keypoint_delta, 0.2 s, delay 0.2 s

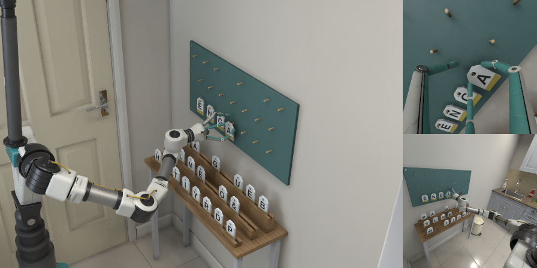R 140 1181 2019, 84 1 54, -1 100 0, 64, tips 0 -39 200, 33 19 199, -32 20 199. Base. Camera 1536, 1 52 85, 100 -1 0

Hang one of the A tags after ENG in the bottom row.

R513501508500516501500485501t500500500i494500499m506499499 B500500500
